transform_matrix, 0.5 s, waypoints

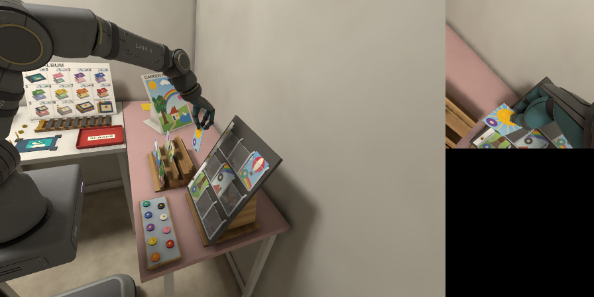R 549 129 277, -12 -2 -99, 99 -6 -12, 0, tips 13 33 104, 17 42 105, 3 44 104. Base. Camera 333 -450 611, 39 73 -56, 91 -40 11
matrix: 0.059 0.991 -0.120 0.549 0.998 -0.062 -0.016 0.129 -0.023 -0.118 -0.993 0.277; gripper: 0.000; thumb: 0.013 0.033 0.104; index: 0.017 0.042 0.105; middle: 0.003 0.044 0.104
base: 0.000 0.000 0.000

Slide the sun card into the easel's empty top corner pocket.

matrix: 0.116 0.992 -0.058 0.616 0.992 -0.118 -0.043 0.067 -0.049 -0.052 -0.997 0.370; thumb: 0.014 0.042 0.101; index: 0.017 0.035 0.103; middle: 0.003 0.042 0.103
